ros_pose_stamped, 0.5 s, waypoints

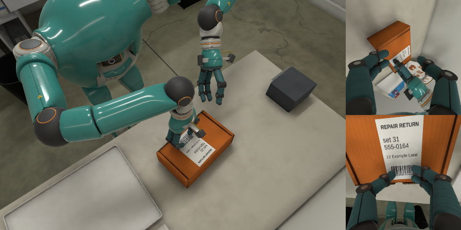R 556 -15 84, 5 1 -100, 9 -100 0, 32, tips 0 -25 145, 12 24 146, -12 24 146. L 539 115 157, 58 -44 -68, 72 -11 68, 59, tips 0 39 145, 12 -38 147, -12 -38 146. Base. Camera 814 -232 794, -42 29 -86, 64 77 -5
right_pose: {position: {x: 0.5556, y: -0.0147, z: 0.0841}, orientation: {x: -0.999, y: -0.043, z: -0.027, w: 0.003}}
right_gripper: {position: 0.0322}
right_thumb: {thumb_x: 0.0000, thumb_y: -0.0251, thumb_z: 0.1450}
right_index: {index_x: 0.0115, index_y: 0.0242, index_z: 0.1459}
right_middle: {middle_x: -0.0115, middle_y: 0.0243, middle_z: 0.1458}
left_pose: {position: {x: 0.5389, y: 0.1152, z: 0.1572}, orientation: {x: 0.738, y: 0.545, z: 0.111, w: 0.381}}
left_gripper: {position: 0.0594}
left_thumb: {thumb_x: 0.0000, thumb_y: 0.0387, thumb_z: 0.1451}
left_index: {index_x: 0.0115, index_y: -0.0379, index_z: 0.1466}
left_middle: {middle_x: -0.0115, middle_y: -0.0379, middle_z: 0.1465}
base: {forward: 0.0000, left: 0.0000, turn_left: 0.000}

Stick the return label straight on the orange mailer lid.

right_pose: {position: {x: 0.5597, y: -0.0219, z: 0.1205}, orientation: {x: -0.999, y: -0.042, z: -0.023, w: 0.019}}
right_gripper: {position: 0.0645}
right_thumb: {thumb_x: 0.0000, thumb_y: -0.0407, thumb_z: 0.1452}
right_index: {index_x: 0.0115, index_y: 0.0382, index_z: 0.1461}
right_middle: {middle_x: -0.0115, middle_y: 0.0443, middle_z: 0.1461}
left_pose: {position: {x: 0.5389, y: 0.1157, z: 0.1571}, orientation: {x: 0.738, y: 0.545, z: 0.111, w: 0.382}}
left_gripper: {position: 0.0599}
left_thumb: {thumb_x: 0.0000, thumb_y: 0.0386, thumb_z: 0.1450}
left_index: {index_x: 0.0115, index_y: -0.0384, index_z: 0.1466}
left_middle: {middle_x: -0.0115, middle_y: -0.0384, middle_z: 0.1465}
base: {forward: 0.0000, left: 0.0002, turn_left: 0.000}
